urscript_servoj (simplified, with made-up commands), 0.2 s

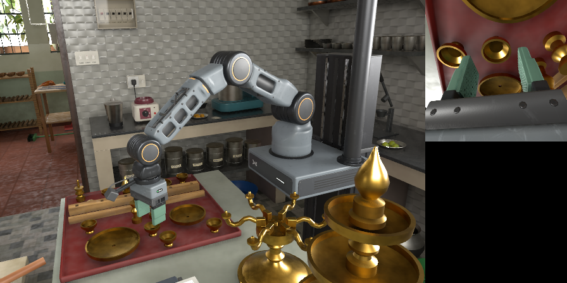R joints -14 54 74 0 52 -12, 604 140 70, 0 0 -100, 44 -90 0, 57. Torso joints 569. Base. Camera 727 946 528, -34 -89 -31, -93 37 -3
servoj([-0.2524, 0.9447, 1.2919, -0.0008, 0.9047, -0.2044])
rq_move(101)
set_torso([0.569])
set_base([0.000, 0.000, 0.0000])

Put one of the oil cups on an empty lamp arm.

servoj([-0.2527, 0.9754, 1.2872, -0.0008, 0.8794, -0.2035])
